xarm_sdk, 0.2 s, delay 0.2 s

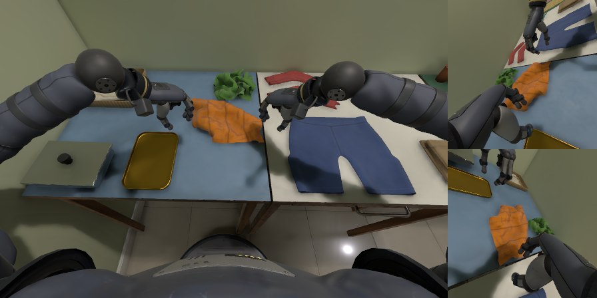R 489 -150 92, 0 -1 -100, 73 68 -1, 40, tips 15 19 124, 23 74 125, 6 74 125, -10 40 66, -21 39 59. L 469 129 123, 0 0 -100, -66 75 0, 40, tips 15 -19 124, 24 -74 125, 6 -74 125, -10 -41 66, -21 -39 59. Base. Head 0 57. Camera 120 0 516, 54 0 -84, 0 -100 0
right.set_servo_cartesian([489.4, -149.8, 91.6, -179.7, 0.2, 132.8])
right.set_gripper_position(354)
right.move_thumb(15.4, 19.4, 124.4)
right.move_index(23.4, 74.4, 125.3)
right.move_middle(6.1, 74.3, 124.8)
right.move_ring(-9.6, 40.1, 65.8)
right.move_little(-21.1, 39.0, 59.3)
left.set_servo_cartesian([469.0, 128.8, 122.5, -179.8, -0.2, -138.5])
left.set_gripper_position(356)
left.move_thumb(14.9, -18.9, 124.3)
left.move_index(23.8, -74.1, 125.3)
left.move_middle(6.0, -74.1, 125.3)
left.move_ring(-9.9, -40.6, 66.1)
left.move_little(-21.5, -38.9, 59.4)
base.move(0.0, 0.0, 0.0)
head.move(-0.1, 57.3)

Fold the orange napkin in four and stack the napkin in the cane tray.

right.set_servo_cartesian([500.2, -113.4, 50.0, -179.8, -0.2, 134.4])
right.set_gripper_position(353)
right.move_thumb(15.3, 19.5, 124.4)
right.move_index(23.4, 74.7, 125.2)
right.move_ring(-9.7, 40.1, 65.9)
right.move_little(-21.1, 39.1, 59.5)
left.set_servo_cartesian([469.0, 128.8, 122.6, -179.8, -0.2, -138.5])
left.set_gripper_position(353)
left.move_thumb(15.2, -18.9, 124.1)
left.move_index(23.3, -73.8, 125.0)
left.move_middle(5.9, -74.1, 124.7)
left.move_ring(-9.9, -40.6, 66.2)
left.move_little(-20.8, -39.0, 59.3)
base.move(-0.2, 0.0, 0.0)
